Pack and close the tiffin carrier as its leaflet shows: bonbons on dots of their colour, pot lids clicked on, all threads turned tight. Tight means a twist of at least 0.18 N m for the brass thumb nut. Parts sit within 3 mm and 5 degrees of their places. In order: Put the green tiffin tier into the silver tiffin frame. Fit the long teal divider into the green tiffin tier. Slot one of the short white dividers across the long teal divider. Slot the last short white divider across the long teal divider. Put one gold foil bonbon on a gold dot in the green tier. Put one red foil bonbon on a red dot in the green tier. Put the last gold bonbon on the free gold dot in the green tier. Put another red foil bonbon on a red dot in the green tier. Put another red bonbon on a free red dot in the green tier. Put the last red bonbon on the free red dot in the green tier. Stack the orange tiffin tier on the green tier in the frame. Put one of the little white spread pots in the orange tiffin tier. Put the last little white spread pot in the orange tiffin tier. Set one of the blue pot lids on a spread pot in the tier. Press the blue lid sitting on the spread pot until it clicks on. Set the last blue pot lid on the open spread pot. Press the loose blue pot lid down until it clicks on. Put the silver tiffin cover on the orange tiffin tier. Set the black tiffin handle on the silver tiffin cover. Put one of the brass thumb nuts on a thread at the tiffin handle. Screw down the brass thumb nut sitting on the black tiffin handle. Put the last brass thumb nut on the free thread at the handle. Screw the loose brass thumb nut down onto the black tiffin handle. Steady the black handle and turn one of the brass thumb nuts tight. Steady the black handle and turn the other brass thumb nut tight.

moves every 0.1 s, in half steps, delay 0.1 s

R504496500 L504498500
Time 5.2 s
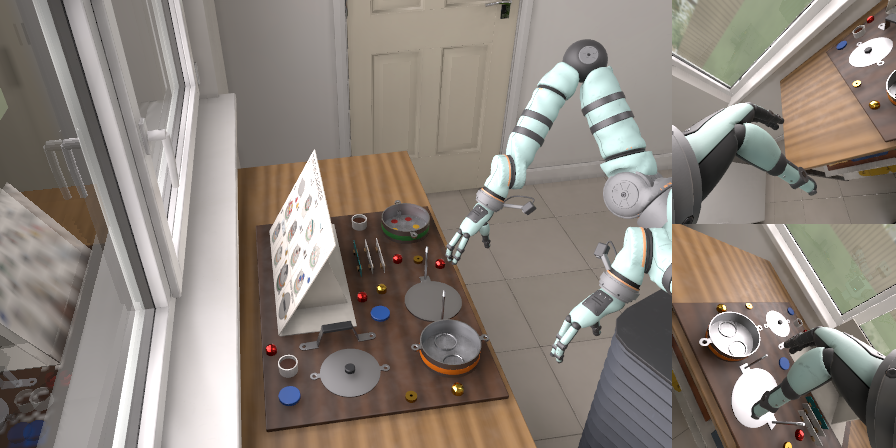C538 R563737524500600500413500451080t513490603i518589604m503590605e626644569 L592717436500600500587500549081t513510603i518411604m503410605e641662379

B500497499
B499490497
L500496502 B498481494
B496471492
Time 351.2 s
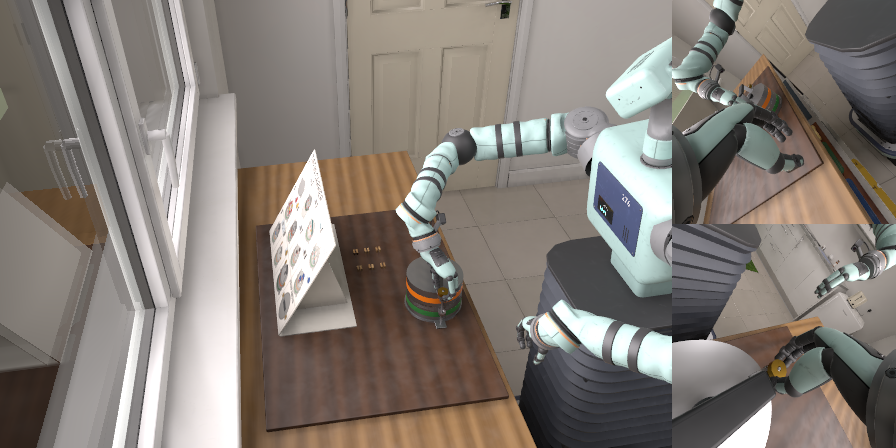C538 R547758515500600501543501410020t511523604i520556605m505556605e568710597 L583749459500600500521500402030t513482605i520440605m505439605e639685390

R504498502498608502500m500496499
R504496502500604500500
R506498502500604500500
R504498500498606502500
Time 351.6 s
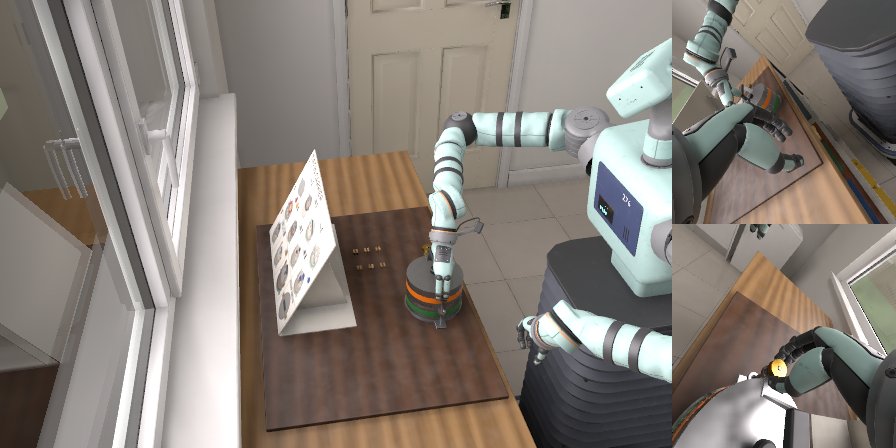C538 R547759516501600502456502410019t511524604i520556605m505556605e570703608 L583749459500600500521500402030t513482605i520440605m505439605e639685390

R504496500498608502500
R504496500498610502500
R502496500500610502500
R502496498500608502500
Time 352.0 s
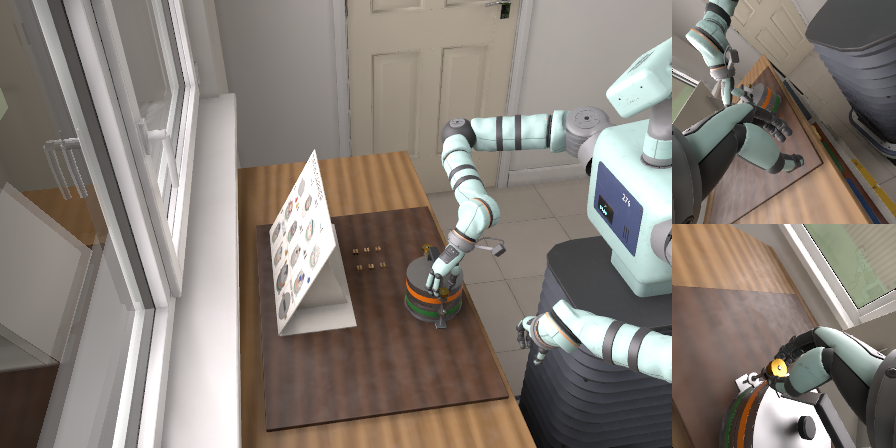C538 R547759516501600500404501471019t512524604i520556605m505555605e566704597 L583749459500600500521500402030t513482605i520440605m505439605e639685390

R502494498500590504500e484472417
R502494500502568504500
R500494500502540502500
R500494500500516502500
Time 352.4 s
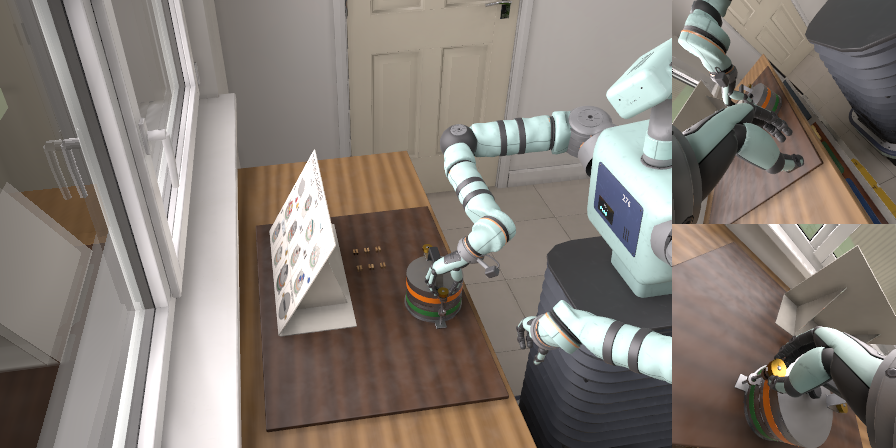C538 R548759515500600500402500520019t511524604i520556605m505555605e564700585 L583749459500600500521500402030t513482605i520440605m505439605e639685390

hold
hold
Rt503506499m500497499
R498494500500492500500t501502500i500499500m500499500
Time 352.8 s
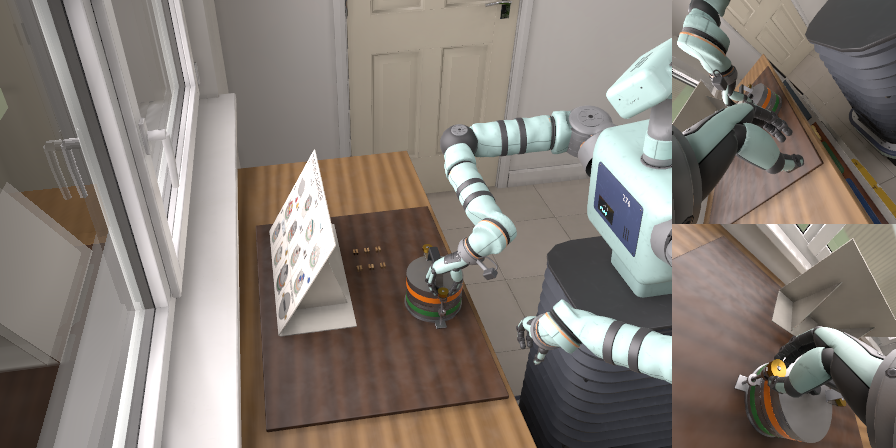C538 R547758515500600500403500524019t511523604i520555605m505555605e564699583 L583749459500600500521500402030t513482605i520440605m505439605e639685390

R498496500500454500500t500499500i500501500m500501500
R500496500500414500500i500502500m500502500
R500496502500394500500t500499500i500503500m500503500
R500498504498390500500t500499500
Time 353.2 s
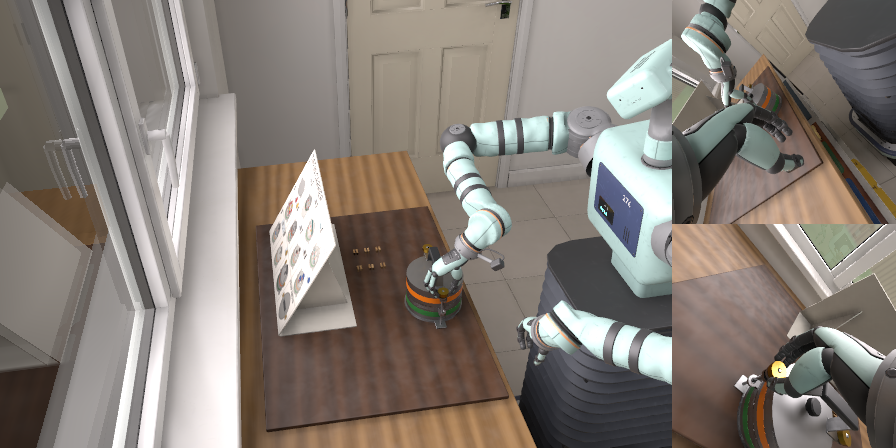C538 R547758515501600501402501480022t511521604i520556605m505556605e565703591 L583749459500600500521501402030t513482605i520440605m505439605e639685390

R502498504498390500500t500499500
R502498502498388500500m500501500
R502496502498390498500t500499500m500502500
R500496502498394498500t501499500i500501500
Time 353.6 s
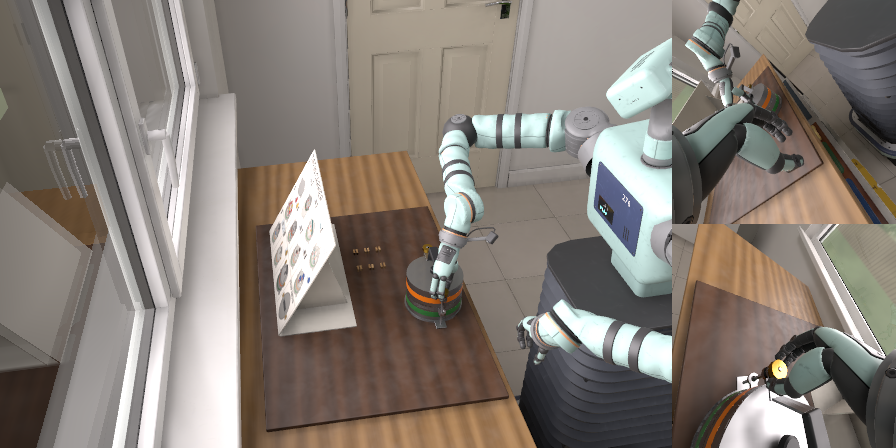C538 R547759515500600502449502414025t511520604i520558605m505558605e569705607 L583749459500600500521500402030t513482605i520440605m505439605e639685390

R498496500498396500500
R500494500498392500500t501499500i500502500
R502496500498390498500
R502496500498390498500t501502500i500500501m500498500
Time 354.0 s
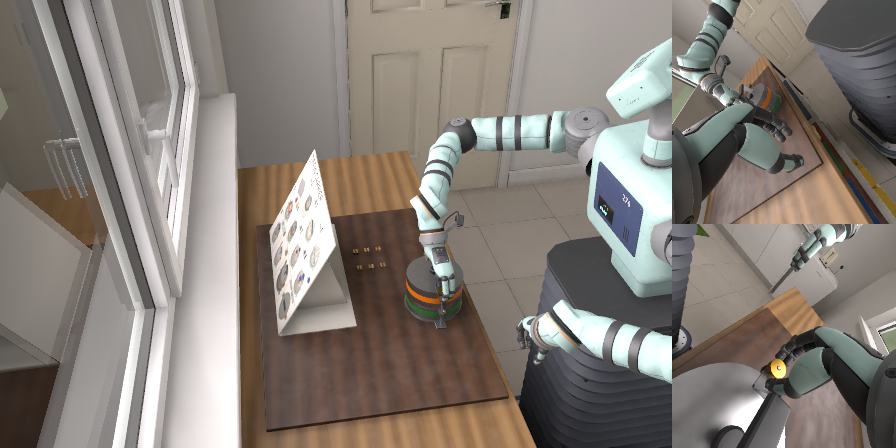C538 R547758515499600501526501404028t512519604i520559605m505560605e569706604 L583749459500600500521500402030t513482605i520440605m505439605e639685390

R504496500500390500500t500505500i500497500m500496500
R504496500500396500500i500496500m500496500
R502496500500452500500t500504500i500495500m500496500
R502498502502522502500t500499500i500496500
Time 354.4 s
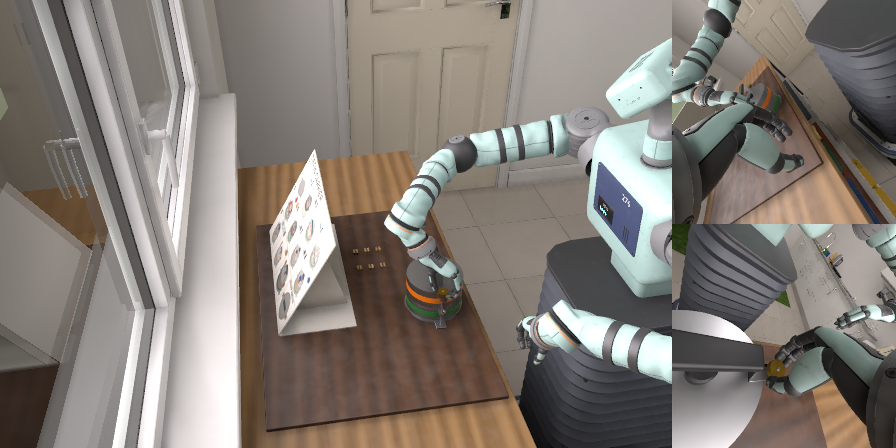C538 R547758515501600499585499447022t513522604i520557605m505556605e565709587 L583749459500600500521500402030t513482605i520440605m505439605e639685390

R502498506502572502500t500503499i499500500m500499500
R502498506500596500500t501508498i499499499m500499499e514496583
R502498504500606500500t501510498i499498499m500498499
R502498502500610502500i500496499m500496499
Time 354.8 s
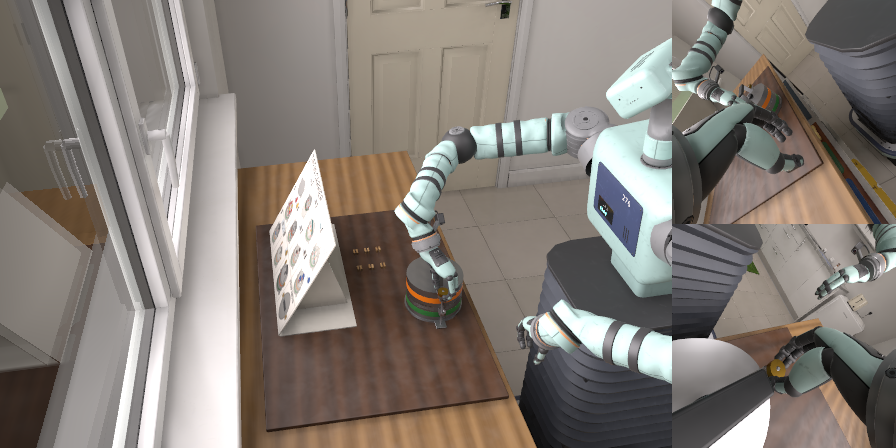C538 R547758515500600501535501406019t512524604i520557605m505555605e568707601 L583749459500600500521500402030t513482605i520440605m505439605e639685390

R502498500500608502500t502508498m500496499
R504498500498604500500
R504496500498602500500m500496499
R504496500498602500500t503509498
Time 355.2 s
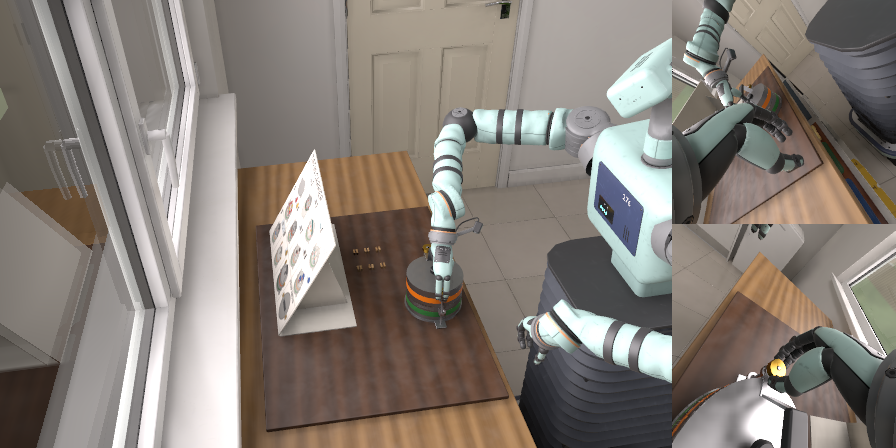C538 R547758516500600501466501406018t511524604i520556605m505554605e569700607 L583749459500600500521500402030t513482605i520440605m505439605e639685390

R504496500498604500500
R502496498500608502500
R502496498500608502500
R502496498500608502500
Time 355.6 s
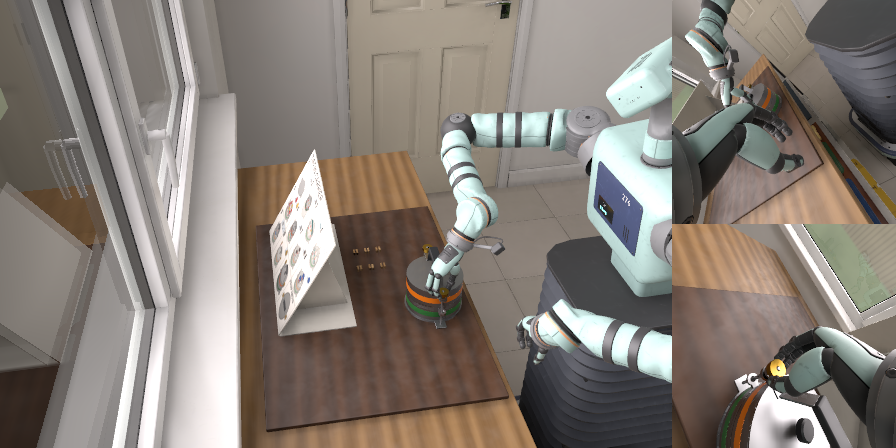C538 R547758516501600500409501458018t511523604i520555605m505554605e567701601 L583749459500600500521500402030t513482605i520440605m505439605e639685390

R502496498502594502500
R500496498504572502500t503509498
R500496498502528502500t502504500i500499500m500499500
R500496500502476500500t501500500i500501500m500501500
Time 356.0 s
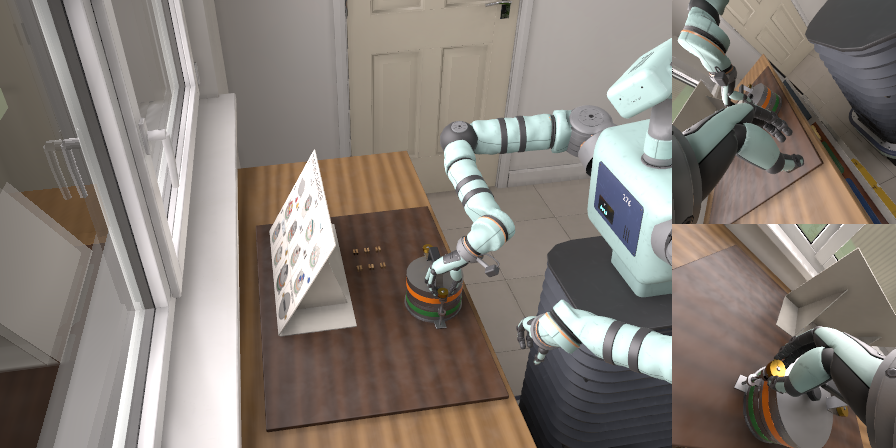C538 R547758515500600500401500517018t511523604i520555605m505554605e564698585 L583749459500600500521500402030t513482605i520440605m505439605e638685390

R502496502502434500500t500499500
R502498502500406500500t500498500i500502500m500502500
R502498504500394500500t500498500i500503500m500502500
R502498504500392500500t500497500i500503500m500502500
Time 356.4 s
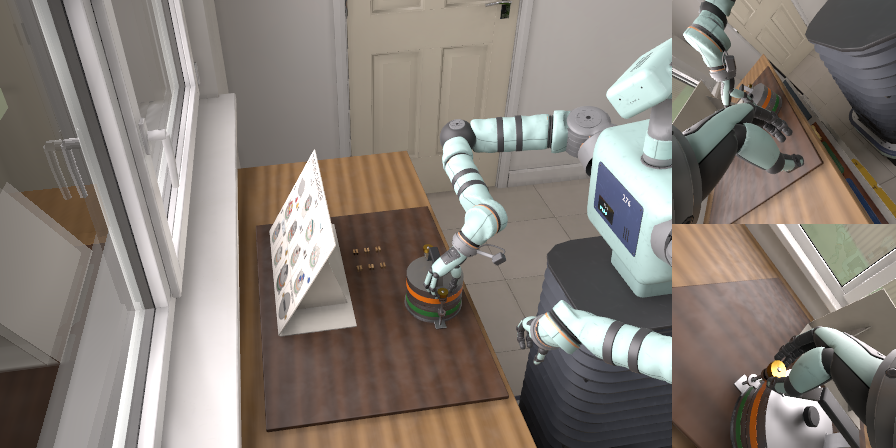C538 R547758515500600501411501455023t511521605i520557605m505557605e567703600 L583749459500600500521500402030t513482605i520440605m505439605e639685390

R502498502500394500500i500501500e516490557
R502498502498396498500m500502500
R500496502498396498500
R498496502498398498500m500501500
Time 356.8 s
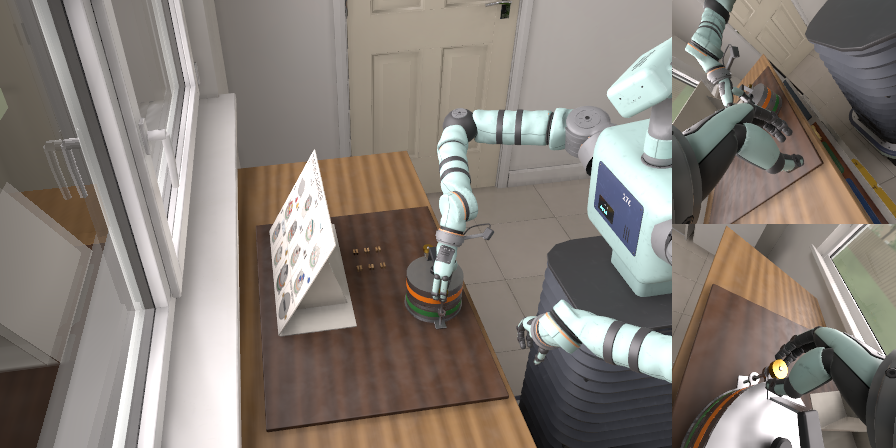C538 R547759515500600501470501405027t511519605i520559605m505559605e569700608 L583749459500600500521500402030t513482605i520440605m505439605e639685390

R498496500500398498500t501500500i500501500
R502496500498394500500
R504496500498390500500
R504496500498390498500
